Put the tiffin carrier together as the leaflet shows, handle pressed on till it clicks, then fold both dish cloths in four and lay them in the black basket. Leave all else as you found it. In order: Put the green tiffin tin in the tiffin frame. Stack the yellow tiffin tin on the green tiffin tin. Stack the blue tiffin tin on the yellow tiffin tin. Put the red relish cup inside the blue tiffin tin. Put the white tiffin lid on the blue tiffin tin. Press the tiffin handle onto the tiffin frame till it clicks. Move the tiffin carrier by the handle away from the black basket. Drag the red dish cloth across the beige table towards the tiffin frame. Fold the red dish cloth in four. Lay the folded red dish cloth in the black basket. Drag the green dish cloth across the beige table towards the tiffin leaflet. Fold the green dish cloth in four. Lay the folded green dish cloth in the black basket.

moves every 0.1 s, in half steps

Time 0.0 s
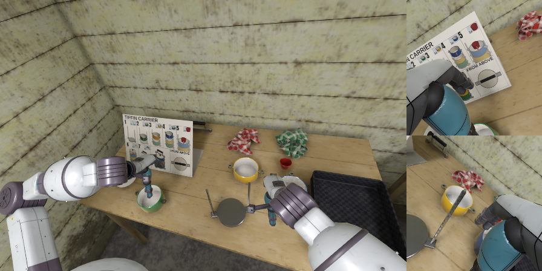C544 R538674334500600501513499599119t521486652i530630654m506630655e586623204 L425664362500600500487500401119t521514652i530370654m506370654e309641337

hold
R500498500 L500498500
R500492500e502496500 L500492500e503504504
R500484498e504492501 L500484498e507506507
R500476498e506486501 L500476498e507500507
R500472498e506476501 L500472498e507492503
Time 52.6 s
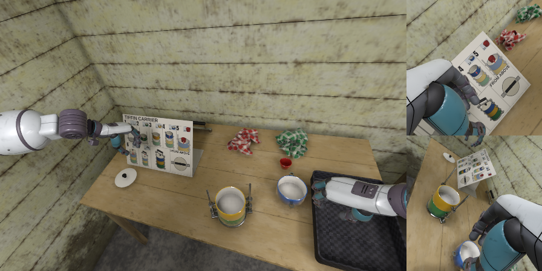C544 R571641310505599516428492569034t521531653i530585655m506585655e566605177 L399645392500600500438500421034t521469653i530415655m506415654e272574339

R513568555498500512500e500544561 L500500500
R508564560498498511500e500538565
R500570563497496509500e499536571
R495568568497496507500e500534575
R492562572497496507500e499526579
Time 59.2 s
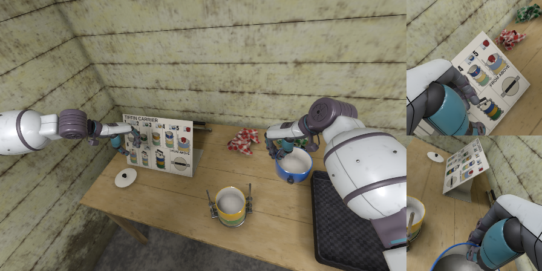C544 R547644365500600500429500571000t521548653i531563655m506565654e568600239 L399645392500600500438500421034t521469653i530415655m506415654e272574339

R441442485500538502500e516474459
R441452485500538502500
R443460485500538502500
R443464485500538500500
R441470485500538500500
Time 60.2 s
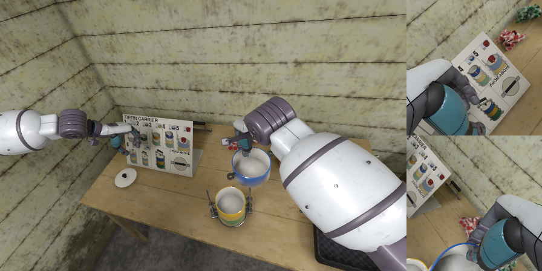C544 R517626357500600501490499600000t521548653i531563655m505565653e572592230 L399645392500600500438500421034t521469653i530415655m506415654e272574339

R443482487498538500500e495492531
R443496487498536500500e494498535
R451530488500532500500e491516530
R464564490498524500500e489534520
R481576495498512500500e491536508
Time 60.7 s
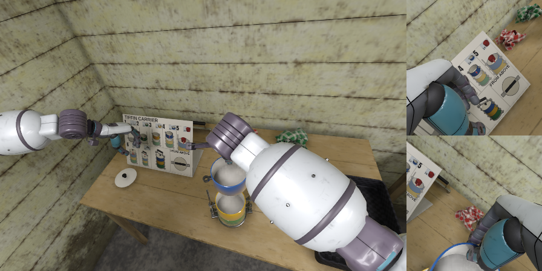C544 R504633355499600500518500598000t521548653i531563655m505565653e570595237 L399645392500600500438500421034t521469653i530415655m506415654e272574339

R494566499500504500500e493528497
R500542500
hold
hold
hold
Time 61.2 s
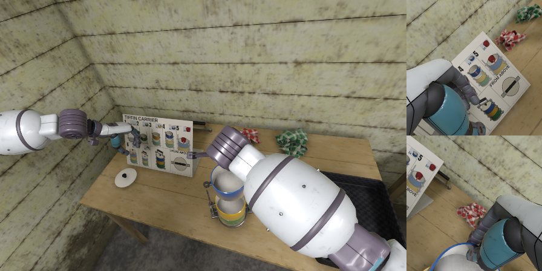C544 R504640355499600500518500598000t521548653i531563655m505565653e569599236 L399645392500600500438500421034t521469653i530415655m506415654e272574339

R500514500498504500500
R502530502498508502500
R503538504501508504500
R503536504501508504500
R500536502500508502500
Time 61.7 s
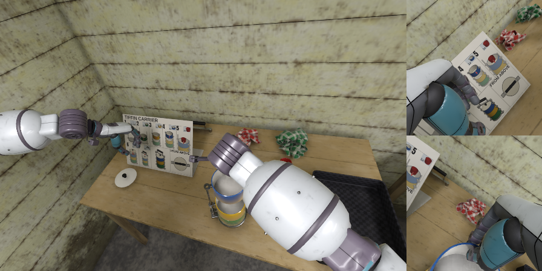C544 R505648356497600500525501597000t521548653i531563655m505565653e568602236 L399645392500600500438500421034t521469653i530415655m506415654e272574339

R498534502500508502500
R498522502
hold
hold
hold
R500510498500502500500
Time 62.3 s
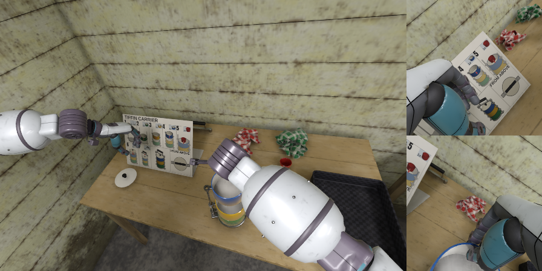C544 R504652356497600501527500596000t521548653i531563655m505565653e568605236 L399645392500600500438500421034t521469653i530415655m506415654e272574339

R502520498
R500524498
R500520500
R500518500t507539480i498472485m502490495
R500518500e501502496
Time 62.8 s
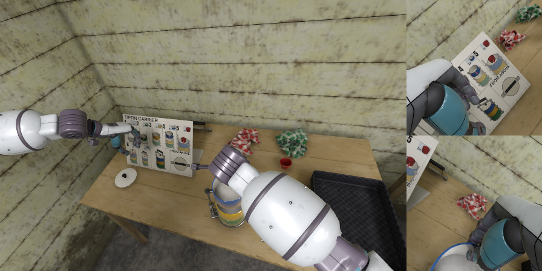C544 R505658356497600501528500596000t521548653i530563655m505565654e567608235 L399645392500600500438500421034t521469653i530415655m506415654e272574339

R500512500500500502500e502498498
hold
hold
hold
R500526500
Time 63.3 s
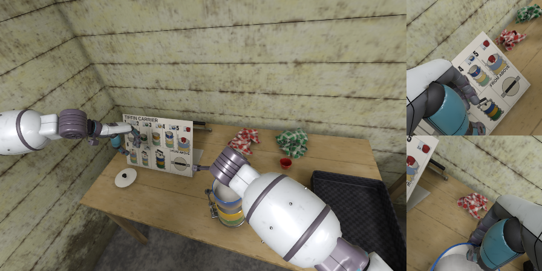C544 R505659356496600501528500596000t521548653i529563655m506565654e567608235 L399645392500600500438500421034t521469653i530415655m506415654e272574339

R500554500498500500500
R500554498
R500532500
R500520500
R500516500
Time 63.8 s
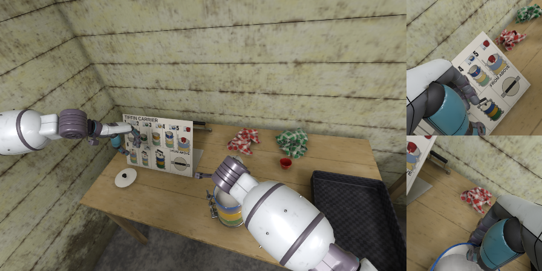C544 R505670356496600501528501596000t521548653i529563655m506565654e566613234 L399645392500600500438500421034t521469653i530415655m506415654e272574339

R500508500
hold
hold
Rt503521492i499485494m500495498
R500500500t500499500i500499500m500499500
Ri500501500m500501500
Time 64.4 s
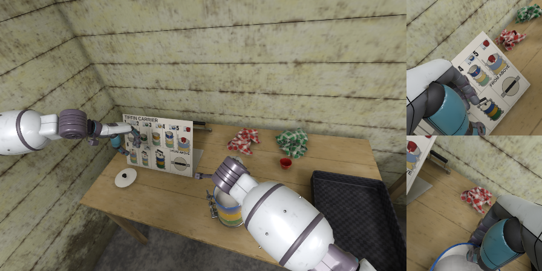C544 R505670356496600501528501596000t521546653i529564655m506565654e565613234 L399645392500600500438500421034t521469653i530415655m506415654e272574339

hold
Rt500501500i500501500m500501500
R500498500t500500499i500501500m500502500
R500484500t501496499i500505499m500505499
R500466500t501492499i500513499m500510500e505480505
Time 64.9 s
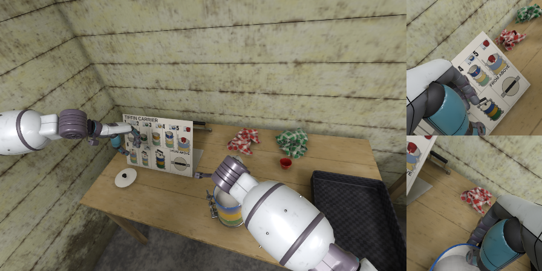C544 R504668356496600501528501596004t521544652i529568654m506569653e566613234 L399645392500600500438500421034t521469653i530415655m506415654e272574339

R500440500t501489500i501516499m500512501e510468509
R500422500t500489501i501514500m500512501e510464511
R500410500t500491501i500509501m500510501e510464513
R500410500t500495501i500504501m500506500e508462513
R500442500t500498500
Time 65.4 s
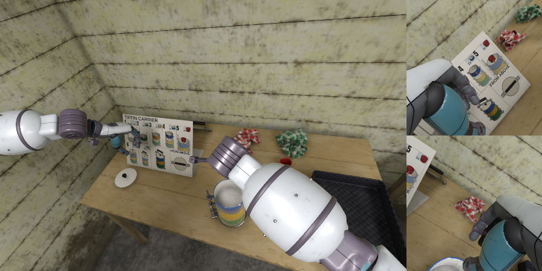C544 R504647356496600501528500596034t521530653i530585655m506585655e568604236 L399645392500600500438500421034t521469653i530415655m506415654e272574339

R500478500
hold
hold
R520510513500514500500t500502500i500497500m500498500
R542524523498530500500t500501500i500498500m501500500
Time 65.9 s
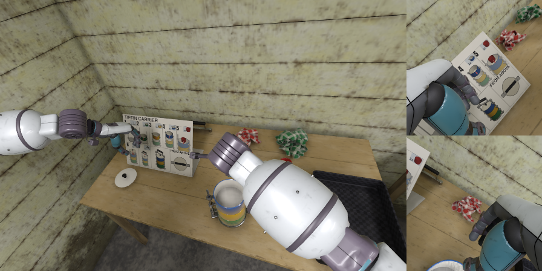C544 R507648357496600501534501594032t522531653i530584655m506584654e568603237 L399645392500600500438500421034t521469653i530415655m506415654e272574339

R560536535496542501500t501511498i500493498m500497499
R572540543498548500500t500501500i500498500m500499500
R578544546498552500500t500502500i500498500e483518533
R578544546498554500500t500511497i500492498m500496499e482518539
R578542544498554500500t499499500i500501500m500499500e478520542
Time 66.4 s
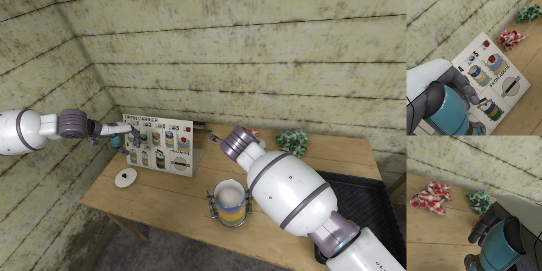C544 R526659368493600500571505570018t522540652i530576653m506581654e564608244 L399645392500600500438500421034t521469653i530415655m506415654e272574339

R576546544498554500500t500503500i500499500m500499500e475524545
R578542546498554498500t499493502i500506501e474520549
R578544544498554498500t500496501e470520553
R578546544498554500500e467520556
R578544546498554500500e463518561
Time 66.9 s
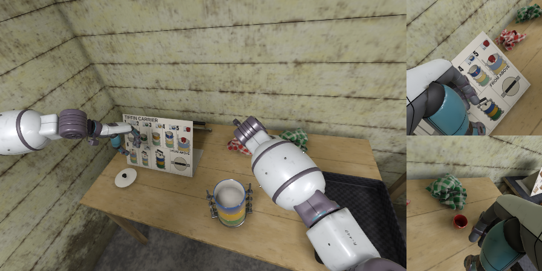C544 R546670379491600501595508529026t521535653i530581654m506581654e558613257 L399645392500600500438500421034t521469653i530415655m506415654e272574339

R578544546498554498500e460514565
R578544544498554498500
R578540546498554498500
R576542544498552500500
R565538538498544498500
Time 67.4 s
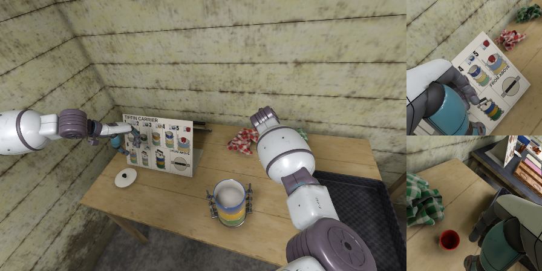C544 R566681389490599502598510482026t521535653i530582654m506581654e545616276 L399645392500600500438500421034t521469653i530415655m506415654e272574339

R552528530500534498500
R529514518500520498500
hold
hold
hold
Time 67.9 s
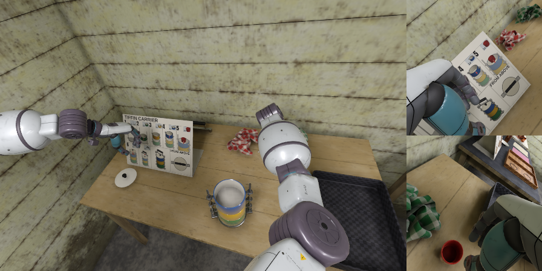C544 R571684392491600502595509470026t521535653i530582654m506581654e538616285 L399645392500600500438500421034t521469653i530415655m506415654e272574339

R517518503502500498500
R532540509
R540562512502498498500
R536572512e468506528
R524576508e464510528
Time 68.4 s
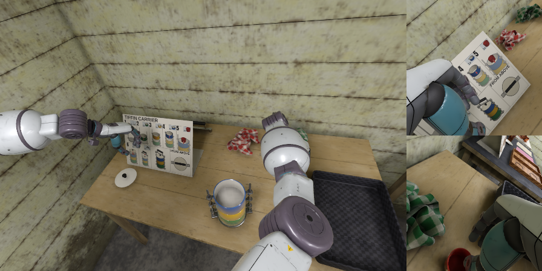C544 R579697394492600503595508471026t521535653i530582654m506581654e534617289 L399645392500600500438500421034t521469653i530415655m506415654e272574339

R509568505
R500554500
R500532500
R502510502
hold
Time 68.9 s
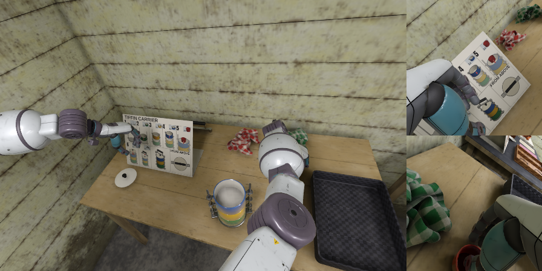C544 R580707394492600503595508471026t521535653i530582654m506581654e528620293 L399645392500600500438500421034t521469653i530415655m506415654e272574339

hold
hold
Rt500503500i500498500m500497500
Rt500505500i500497500m500496500
Ri500497500m500496500
Rt500504500i500497500m500496500
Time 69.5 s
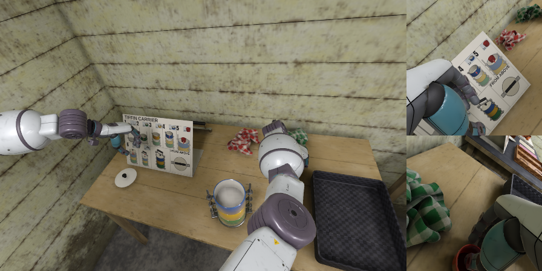C544 R580707394493600503595508471018t521539653i530579654m506577654e528620292 L399645392500600500438500421034t521469653i530415655m506415654e272574339

Rt500503500i500496500m500496500
Rt500503500m500496500
Rt500503500i500496500m500496500
Rt500504500i500496500m500496500
Ri500496500m500496500
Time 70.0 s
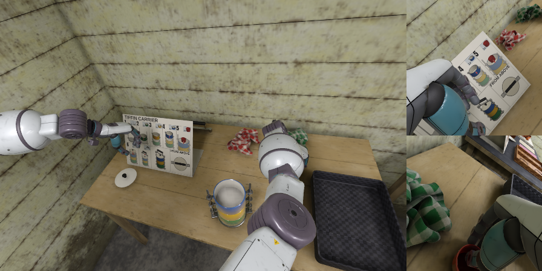C544 R580707394493600503595508471008t522544653i530573654m506571654e528620292 L399645392500600500438500421034t521469653i530415655m506415654e272574339

Rt500504500i500496500m500496500
Rt500504500i500496500m500496500
Rt500504500i500496500m500496500
Rt500504500i500496500m500496500
Rt500502500i500496500
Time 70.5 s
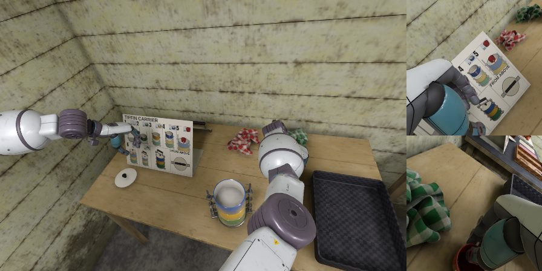C544 R580706394493600503595508471000t522548653i530568655m506566654e528620292 L399645392500600500438500421034t521469653i530415655m506415654e272574339

Rt500504499i500498499m500499500
R500502500t501512495i500493497m500497498
Rt502521491i499488494m500495496
Rt502522491i499486494m501494496
Rm501494497
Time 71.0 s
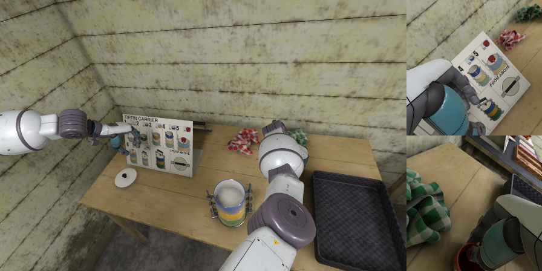C544 R580707394493600503595508471000t521551652i529567654m506565653e528620292 L399645392500600500438500421034t521469653i530415655m506415654e272574339

hold
hold
R500470500
R500438500
R500408500
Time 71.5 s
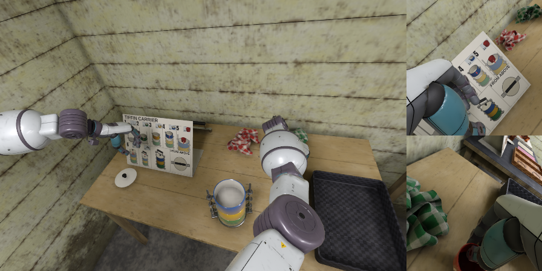C544 R580699395493600503595508471000t522551652i529567654m506565654e531619290 L399645392500600500438500421034t521469653i530415655m506415654e272574339

R497398496e543464479
R493390493498496500500e548462474
R484392488498492500500e549466468
R466402477498482502500e555476451
R452410469500474502500e557480440
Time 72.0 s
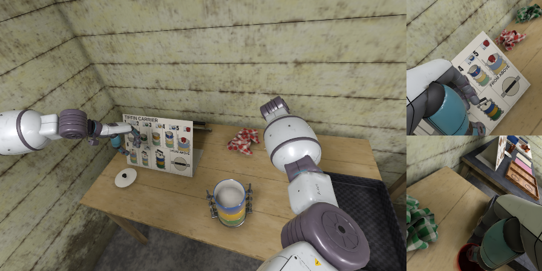C544 R575672391493600503598507480000t522551652i529567654m506565654e544611281 L399645392500600500438500421034t521469653i530415655m506415654e272574339

R441422459500468502500
R434438454498464502500
R431452452498462500500
R432460456498462500500
R430468457498462502500e534490448
